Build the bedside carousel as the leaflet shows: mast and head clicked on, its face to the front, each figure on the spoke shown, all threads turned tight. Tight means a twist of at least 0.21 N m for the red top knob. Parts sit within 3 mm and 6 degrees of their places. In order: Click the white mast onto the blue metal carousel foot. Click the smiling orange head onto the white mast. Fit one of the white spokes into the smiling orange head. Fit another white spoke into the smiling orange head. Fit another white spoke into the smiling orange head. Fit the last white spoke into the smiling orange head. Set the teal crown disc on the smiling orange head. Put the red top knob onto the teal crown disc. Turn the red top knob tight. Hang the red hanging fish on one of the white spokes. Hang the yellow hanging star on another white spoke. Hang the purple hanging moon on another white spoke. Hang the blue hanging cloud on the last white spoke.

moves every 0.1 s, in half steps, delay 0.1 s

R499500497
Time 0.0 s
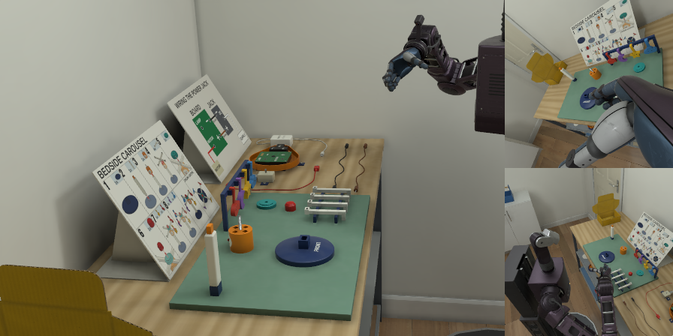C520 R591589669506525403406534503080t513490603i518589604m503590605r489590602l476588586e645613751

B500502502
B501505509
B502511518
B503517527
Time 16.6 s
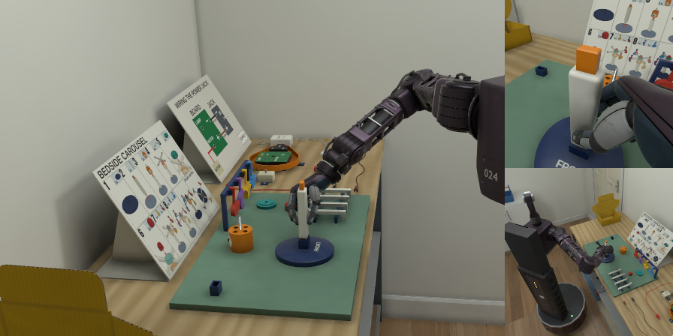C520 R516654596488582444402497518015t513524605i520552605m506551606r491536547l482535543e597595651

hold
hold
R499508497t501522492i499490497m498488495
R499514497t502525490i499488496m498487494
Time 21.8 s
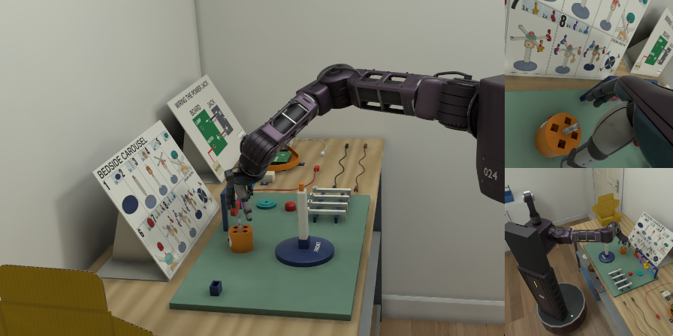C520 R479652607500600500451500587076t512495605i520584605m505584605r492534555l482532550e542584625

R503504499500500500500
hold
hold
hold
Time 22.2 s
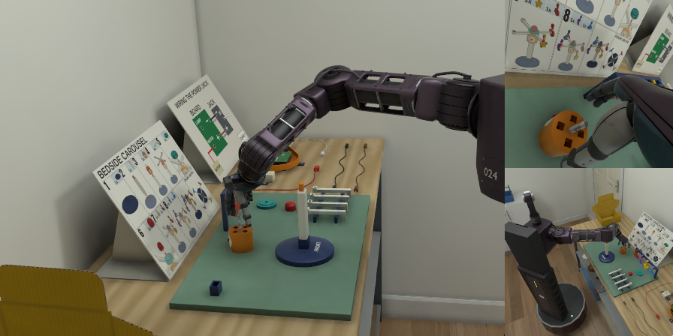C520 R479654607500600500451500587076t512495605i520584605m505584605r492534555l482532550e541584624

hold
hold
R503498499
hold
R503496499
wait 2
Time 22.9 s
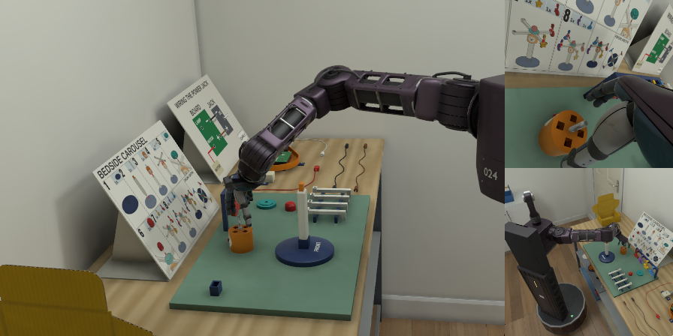C520 R479654607500600500451500587076t512495605i520584605m505584605r492534555l482532550e541584625

R503502499
R503520499
R503536499
R501542498
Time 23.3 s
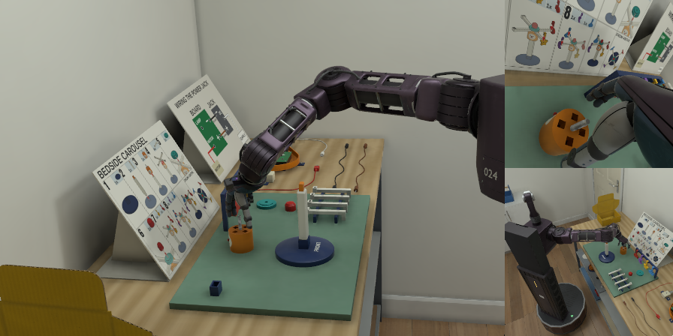C520 R479657607500600500451500587076t512495605i520584605m505584605r492534555l482532550e541585624

R501538498t500505500i500495500m500495500
R501536498
R503532499t500504500i500496500m500495500
R503518499t500504500i500496500m500495500
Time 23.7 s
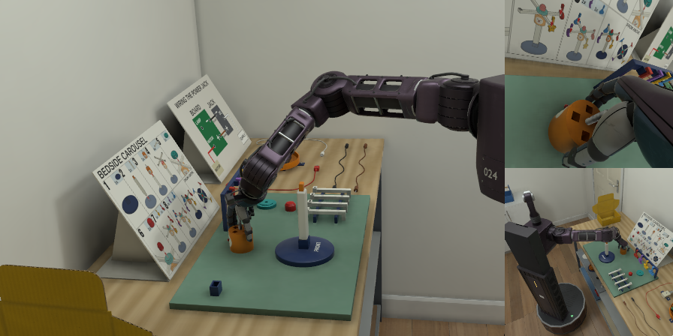C520 R479665607500600500451500587067t512500605i520579605m505579605r492534555l482532550e539587622

Rt500504500i500495500m500495500
Rt500504500m500495500
Rt500504500i500495500m500495500
Rt500504500i500495500m500495500
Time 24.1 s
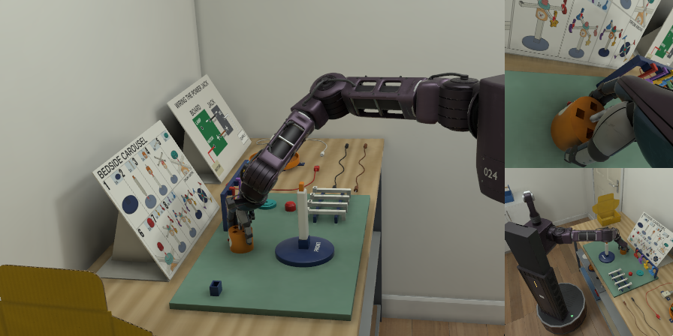C520 R479667607500600500451500587056t512505605i520574605m505573605r492534555l482532550e538588621

Rt500504500i500495500m500495500
R501500498t500502500i500499500m500499500
Rt501510500i500496500m500496499r500500498l500501498
Rt501517499i499493500m500493499l501500498
Rt501519499i499492500m500492499r500500497l501500498
Rt501519498i499490499m500491498l501500498
R502488501500498500500r500500498
R502468501500492500500r500500498l500500498
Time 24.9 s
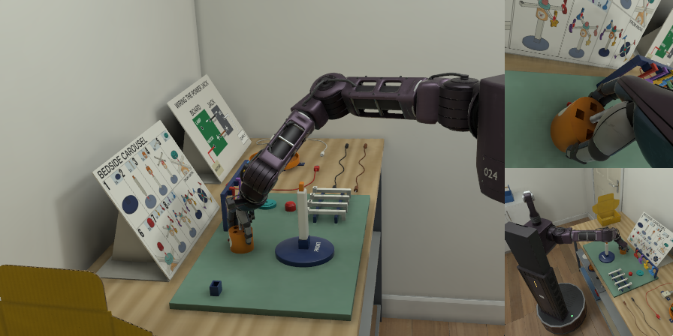C520 R479667607500600500451500587051t512507605i520571605m505570605r492534553l483533548e538588621

R508448506500478500500r500500498l500500498
R517434514500460500500
R527430521500442500500r500500498l500501498
R534430525500430500500
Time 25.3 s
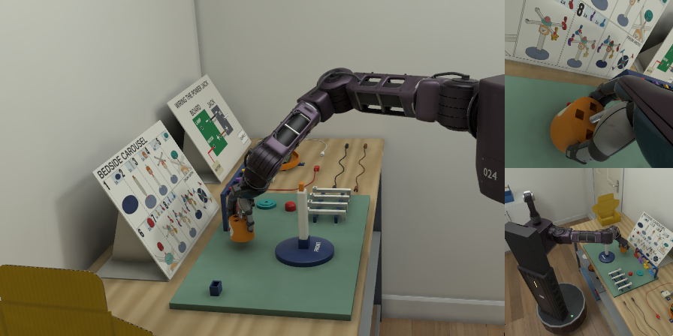C520 R481658608501600500438501578051t512507605i520571605m505570605r492533550l482533546e545586629

R537434525499424502500
R537440520499422502500m500491499r500501499l500501499
R537446517500422500500e589530543
R536448515500420500500e580532532
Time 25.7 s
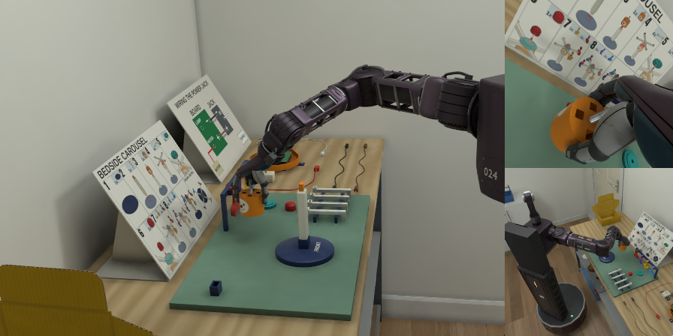C520 R488644613500600499407500537051t512507605i520571605m505570605r492534549l482534544e565589643

R537450510500420500500e565524522
R536450507500422500500r500501499l500501499e546512514
R537452503501422498500e529510507
R537452498501420498500e515510503
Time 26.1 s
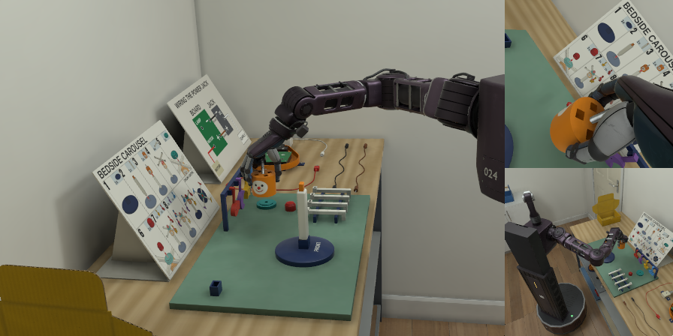C520 R495634616500600500402500481051t512507605i520571605m505570605r492535548l482535543e579594648

R536452493500420500500
R537452488498420499500e493486500
R538452482499420497500e486466500
R538454475499420497500e479456498
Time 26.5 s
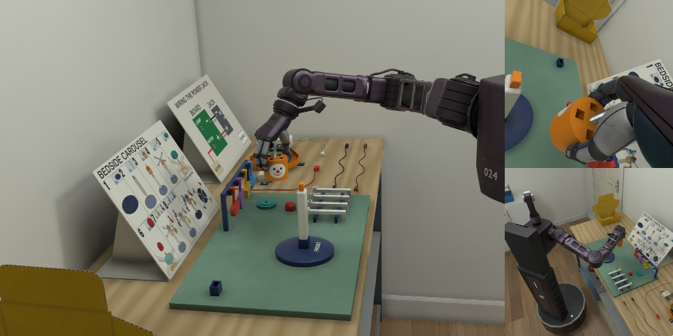C520 R503624615499600500427499431051t512507605i520571605m505570605r492535547l482535543e581594649

R536460469501428498500e472458495
R528470466501440498500
R522478467501450496500
R521480466501454496500
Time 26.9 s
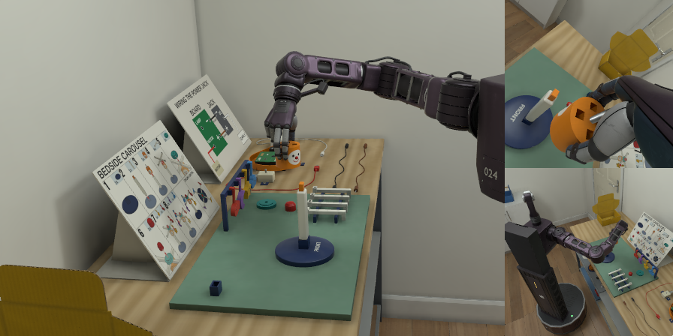C520 R510616610499600500470500405051t512507605i520571605m505570605r492535547l482535543e577587648

R522486457501450498500e476428486
R524490446500448500500e473430482
R522502445498448499500e466452479
R517522453499454497500e465478481
